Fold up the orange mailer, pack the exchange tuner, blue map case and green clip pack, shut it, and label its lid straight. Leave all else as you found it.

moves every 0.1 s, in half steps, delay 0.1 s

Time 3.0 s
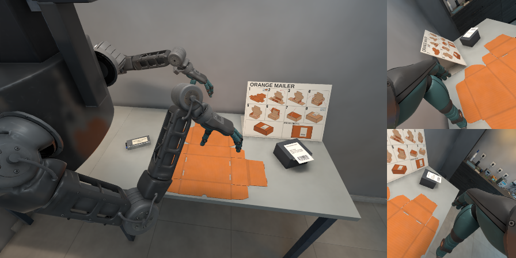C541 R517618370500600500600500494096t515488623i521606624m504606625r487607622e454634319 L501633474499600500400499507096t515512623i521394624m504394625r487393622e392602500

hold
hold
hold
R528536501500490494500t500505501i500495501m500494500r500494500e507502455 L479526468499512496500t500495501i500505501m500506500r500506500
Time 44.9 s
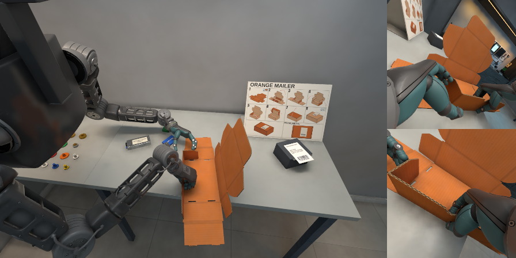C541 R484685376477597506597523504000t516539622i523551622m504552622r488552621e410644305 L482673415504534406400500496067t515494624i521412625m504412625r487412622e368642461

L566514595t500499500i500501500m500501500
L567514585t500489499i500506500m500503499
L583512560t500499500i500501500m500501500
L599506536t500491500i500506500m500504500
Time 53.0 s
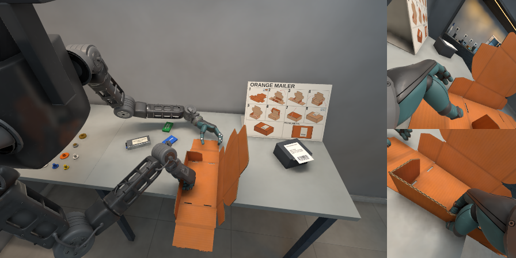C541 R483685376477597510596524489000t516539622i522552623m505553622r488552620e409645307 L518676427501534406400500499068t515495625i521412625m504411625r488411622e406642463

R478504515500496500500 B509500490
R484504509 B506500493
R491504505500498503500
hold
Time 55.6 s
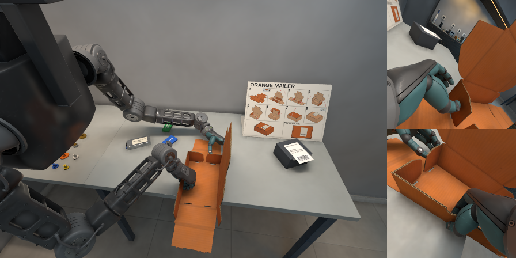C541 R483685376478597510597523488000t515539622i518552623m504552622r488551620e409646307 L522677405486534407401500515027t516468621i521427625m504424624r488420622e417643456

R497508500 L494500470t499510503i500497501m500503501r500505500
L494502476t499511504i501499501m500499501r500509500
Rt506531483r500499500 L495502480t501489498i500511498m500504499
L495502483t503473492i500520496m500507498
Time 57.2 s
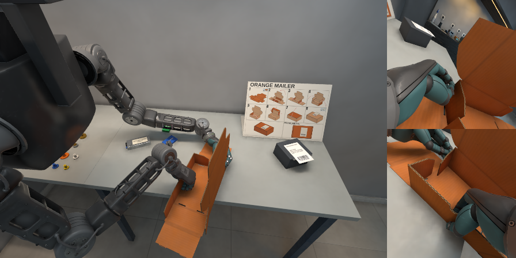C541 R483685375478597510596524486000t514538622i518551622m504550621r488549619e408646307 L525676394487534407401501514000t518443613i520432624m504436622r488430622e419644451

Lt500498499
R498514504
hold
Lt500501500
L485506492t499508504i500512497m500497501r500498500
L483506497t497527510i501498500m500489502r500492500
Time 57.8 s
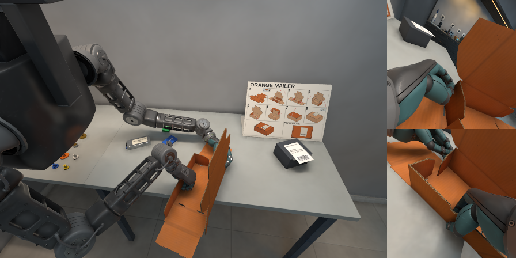C541 R483685375478597510596523486000t514538622i518551622m504550621r488549619e408646307 L525677394487534407401500514000t518442612i520433624m504436622r488430622e420644451

R497516503501500501500 L483506502t497540511i501487501m500483502r500488500
L483506508t498539508i501486501m500485502r500489500
R496516504499500501500 L487504512t499536504i500488501
L492502515t500525500i500492501
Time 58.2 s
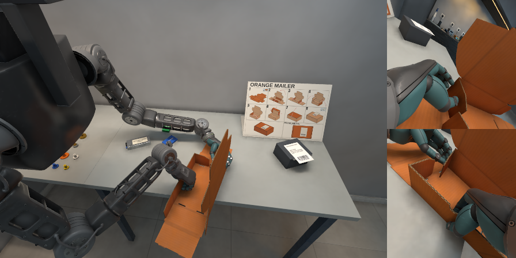C541 R483685375478597511596523486000t514539622i518552622m504550621r488549619e408646307 L522677395485534407401500515048t515482624i521419625m504419625r488418622e418644452

L495500518t500517499i500498500
R497518503500500503500 L494500520i500502500
L493500522i500499500
L496500525t500494500i500502500m500502499r500503500
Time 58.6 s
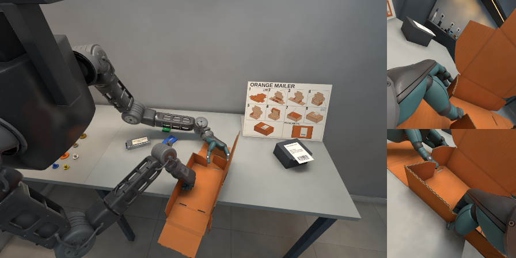C541 R483685376478597511596523485000t514538622i518551622m504550621r488549619e408646307 L522677398485534407401500516065t515496624i521414626m504418625r488417622e417644454

R499518499 L500502533t500492500
L501502537t500492500r500499500
R499520499 L504500537t500491500i500504500m500501500
L506498536t500492500i500505500
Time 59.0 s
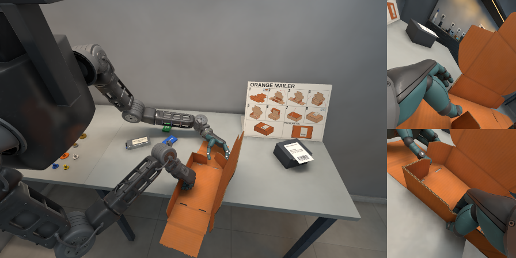C541 R483685376478597511596523485000t514539622i518551622m504550621r488549619e408646308 L522678404485534407401500516056t515489624i521415626m504419624r488419622e418643456

L504498540t500497500i500503500m500499501
L501498545t500505500i500497500m500495501r500497500
L499494566t500511500i500493500m500493500r500495500
L499490591t500511500i500493500m500494500
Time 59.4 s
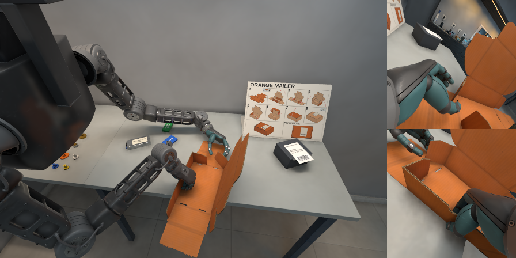C541 R483685376478597511596523485000t514539622i518551622m504550621r488549619e408646308 L522677413485534407401500516053t515485624i521417626m504417625r488415622e419642460

R497522500 L497492573
L499496531
hold
L500500500
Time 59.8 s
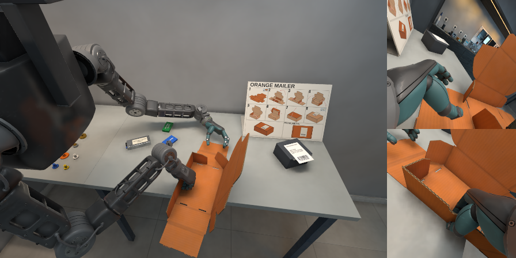C541 R483685376478597511596523485000t514538622i518551622m504550621r488549619e408646308 L522676425485534407401500516067t515494624i521412626m504412625r488412622e420640464

hold
hold
R496514498
R496506498
R497504500
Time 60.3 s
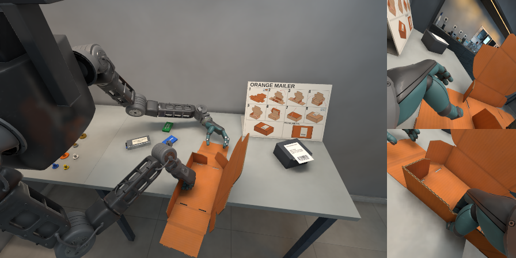C541 R483685376478597511596524485000t514539622i518552622m504551621r488549619e408646308 L522676425485534407401500516067t515494624i521412626m504412625r488412622e420640464

R499502501499496501500
R500502503500492500500
R501502504501490501500
R501502504501490501500
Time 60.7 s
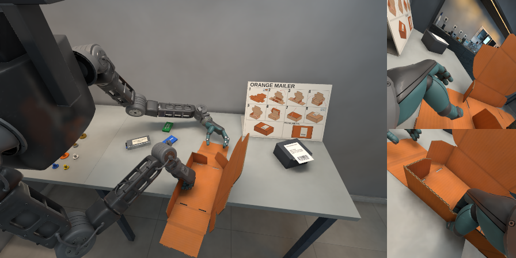C541 R483684376478597510596524487000t515540622i518553623m504552622r488549619e409646307 L522676425485534407401500516067t515494624i521412626m504412625r488412622e420640464

R501502507499488501500
R500502506499488501500
R500502506501488501500t505531483i502482491m501495498
R500502506501488501500
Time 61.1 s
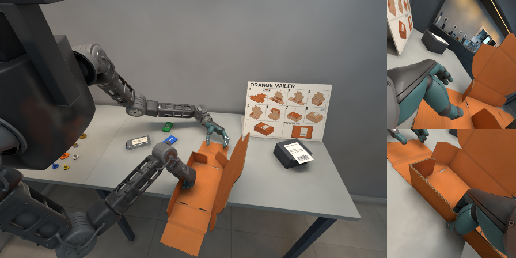C541 R483684377477597508597524495000t515540622i518553623m504551622r488549619e410646306 L522676425485534407401500516067t515494624i521412626m504412625r488412622e420640464

R500502506501490501500
R501504507500490500500
R500504506500492500500
R498506504500492503500
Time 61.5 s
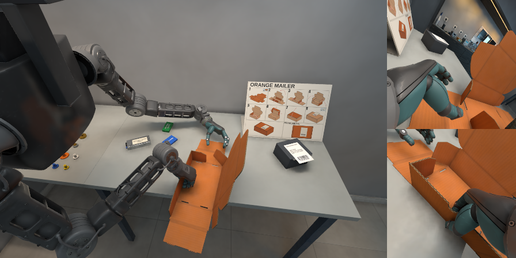C541 R483684378476597507597524501000t518540622i521553623m504550622r488549619e411645306 L522676425485534407401500516067t515494624i521412626m504412625r488412622e420640464

R498510504
R498514504t501531483i499481491m500497498
R497520503
R496524501
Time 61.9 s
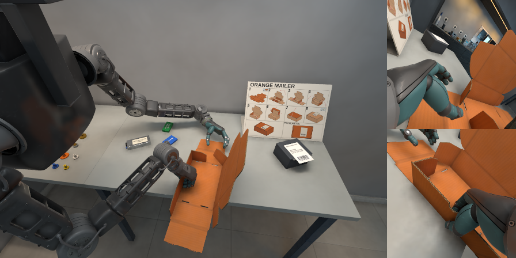C541 R484685378476597506597524504000t517539622i520552623m504550621r488549619e411645306 L522676425485534407401500516067t515494624i521412626m504412625r488412622e420640464

R496528498t504532482i500484492
R496528498499498501500
R494528500
hold
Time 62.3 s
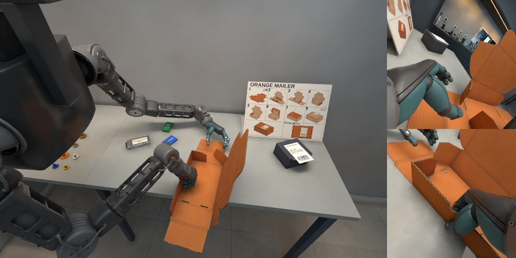C541 R484685378477597506597523504000t519537623i522550622m504547620r488549619e411645306 L522676425485534407401500516067t515494624i521412626m504412625r488412622e420640463

Rt501535481i497487494
R491526505 L500500503t500498500i500499500r500502500
R491516505 L507500499501502501500t500493500i500502500m500502500
R490508507500500503500 L514500495503504506500t500498500
R491506505501508501500 L520500492501504507500t500493500i500503500m500502500
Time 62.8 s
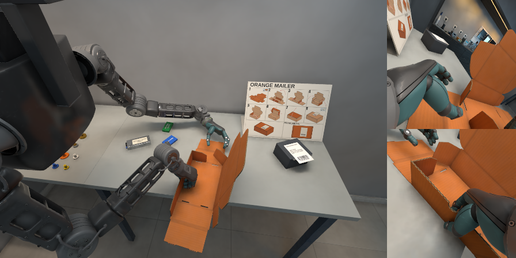C541 R484685377477597505597523504000t520537623i523551622m504547620r488549619e412645306 L523676424484534407401499516065t515492624i521412626m504413625r488413622e421640463

R491504505501518501500 L519502491501504507500t500502500i500501500
R493504501501518501500 L519504488501504507500
R496504501501512501500t500532482i495484492 L519502488502506509500
L520502489502506509500
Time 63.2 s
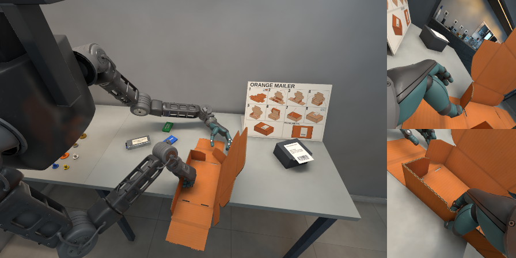C541 R483684378477597508597523494000t520539623i524552623m504549621r488549619e410646308 L527676422480534408402494519061t515490624i521414626m504414625r488413622e427638463

R497504503500504503500 L520504489501504507500
R496504501500514503500 L520504489501504507500
R496504501501522501500t501532482m500496498 L519504488501506507500
R496508501501518501500 L520502489503506506500
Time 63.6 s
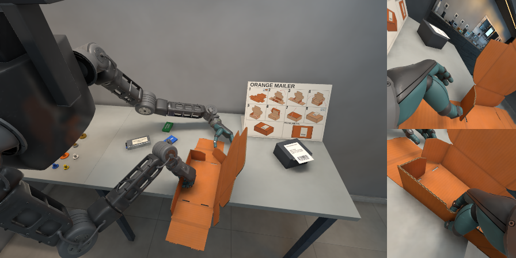C541 R483684378478597510596524485000t519539622i524551623m504551621r488549619e409646310 L532677420473534410404487524062t515492624i521414626m504414625r488413622e437634460

R497514500501510501500e499500501 L519504488503504506500
R497520500 L520504489502504509500
R496526498 L515504486501504507500t500501500m500499500
R494526500t502534481i496487493m501497499 L500500470501502504500
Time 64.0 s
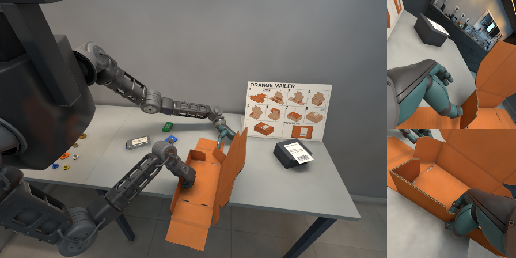C541 R483685378479597512595523480000t518538623i524550622m504550621r488549619e409646310 L536678417469533411405482527062t515492624i521414626m504414625r488413622e444631458

L479500451
L467498449
L464496455t500499500i500499500r500502500
L466496458t500492500i500503500m500502500e460520504
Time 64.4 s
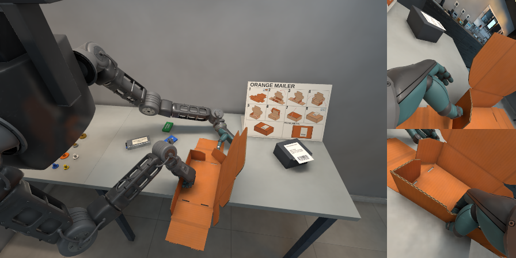C541 R483685379479597513595524480000t515538622i519550622m504551621r488550619e408646311 L532677408468534412406481527063t515492624i521414626m504414625r488413622e436636457

L473498454t501483499i500509500m500505500r500505500
L482500457t502471495i500516498m500509498r500505500
L487502460t504460487i500524495m500515497r500507500
L493502471t503465487i500523495m500516497r500506500
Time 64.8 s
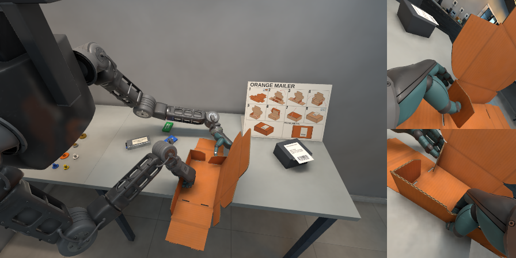C541 R483685379479597513595524480000t515538622i519550622m504551621r488550620e408646311 L527677399468534412406481527033t516471622i521426625m504421624r488419622e432638456

L495500480t498518504i500496501m500501501
L495500486t497534508i500488503
L495502486t498524508i500492503m500501503r500506500
L495502488t500505502i500498501m500503501
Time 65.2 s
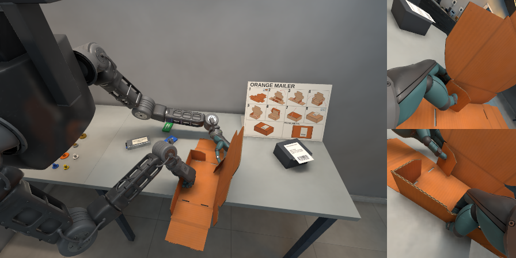C541 R484685379479597513595523480000t515538622i519550622m504551621r488550620e408646311 L526677396468534411406481527038t515479624i521426625m504426625r488424622e431639455

L496500490t500497500m500504500r500506500
L496500490t501489498i500505499r500506500
L499502490t501490498i500506499m500501499
L499502490
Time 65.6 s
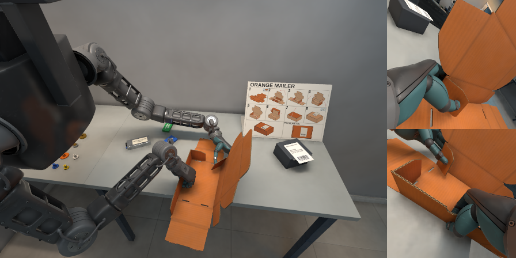C541 R484685379479597513595523480000t515538622i519550622m504551621r488550620e408646311 L525677394468533411406481527033t515477624i521427626m504430625r488431622e431639454

L498500491t500495499i500505499m500502500
L498500491t500495499i500505499r500501500
L498502491t500495499i500505499m500502500
L499502490t501494499i500505499m500503499r500502500
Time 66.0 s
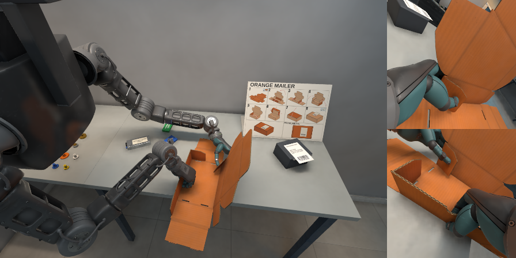C541 R484685379479597513595523480000t515538622i519550622m504551621r488550620e408646311 L526677392468533411406481527021t515469623i521433625m504432625r488434622e431640453

L499502490t501494499i500505499
L502502490t501493499i500506499m500503500r500502500
L502502490t501494499i500506499m500503500r500502500
L503502492t501493498i500506499m500503500r500502500
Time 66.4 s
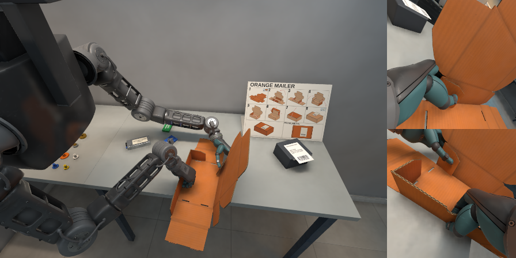C541 R484685379479597513595523480000t515538622i519550622m504551621r488550620e408646311 L526677390468533411406481527013t515464622i521437624m504435624r488436622e431640453

L502502493t500493498i500506499m500504499r500503500
Lt500492497i500506498m500504499
L500500494t501491497i500507498r500503500
Lt501489497i500508498m500503500
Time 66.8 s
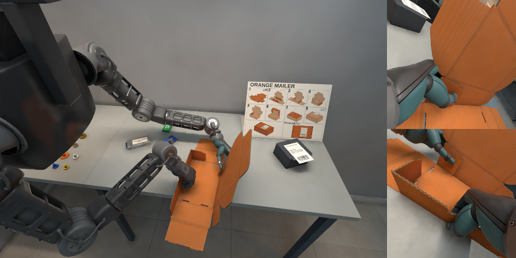C541 R484685379479597513595523480000t515538622i519550622m504551621r488550620e408646310 L527677389468533411406481527007t515461622i521440624m504439623r488439622e432639452

Lt501491497i500506498m500502500
Lt500497499i500502499m500500499r500499500
Lt500501500i500499500m500498500r500497500
Lt500504500i500497500m500496500r500495500
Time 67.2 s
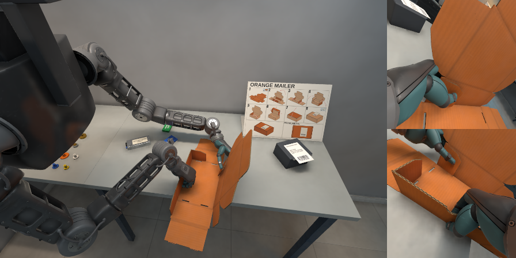C541 R484685379479597513595523480000t515538622i519550622m504551621r488550620e408646310 L527677389468533411406481527007t515462622i521439624m504440623r488440622e433639452

Lt500505500i500495500m500494500r500494500
L497502500t500522501i500481501m500483501r500485500
Lt500533501i500478501m500481502r500480500
Lt500535500m500482502
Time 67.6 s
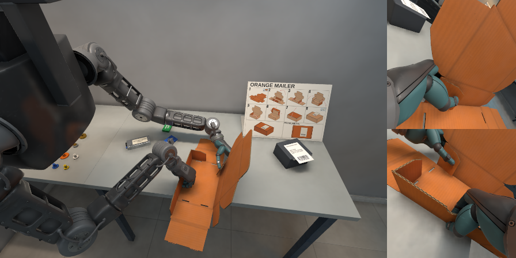C541 R484685379479597513595523480000t515538622i519550622m504551621r488550620e408646311 L527677389468533411406481527033t515475623i521427625m504428624r488428622e433639451

Lt500524498i500492500r500488499
Lt500502500m500495500
Lt500492501
L497500506t502490502
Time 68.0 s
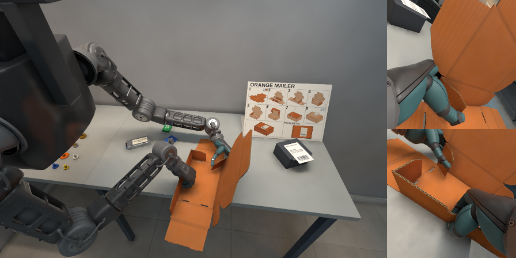C541 R484685379479597513595523480000t515538622i519550622m504551621r488550620e408646311 L527677389468533411406481527069t515499624i521415625m504414625r488413621e432639451

L497500511t500492501i500499500
L495500515
L495500515t499498500
L495500515t499500500
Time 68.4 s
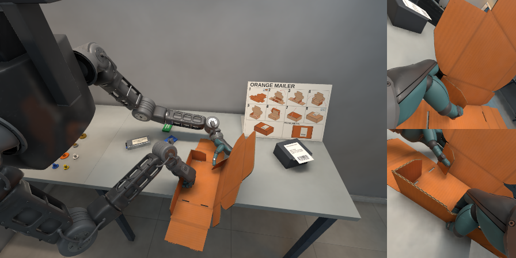C541 R484685379479597513595523480000t515538622i519550622m504551621r488550620e408646311 L527677392468534411406481527063t516492625i521414625m504414625r488413621e432639453

L497500514
L497500514
L497500517t500501500
L499500523
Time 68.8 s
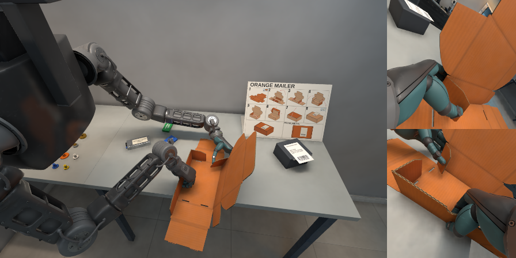C541 R484685379479597513595523480000t515538622i519550622m504551621r488550620e408646311 L526677395468534411406481527064t515493625i521414625m504414625r488413621e431639454

L503500530
L506500533
L507500534
L506502533
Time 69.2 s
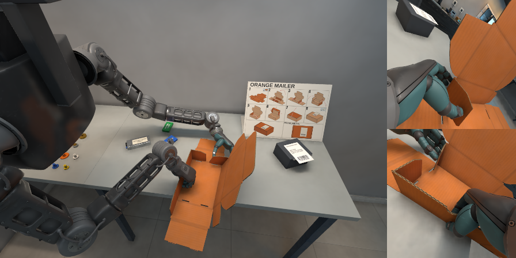C541 R484685379479597513595523480000t515538622i519550622m504551621r488550620e408646311 L528677402468533411406481527064t515493625i521414625m504414625r488413621e433638456

L503502533t500501500i500498500m500498500r500499500
L496500542499500493500
L489498556498500486500
L477498578494500479500t500501500
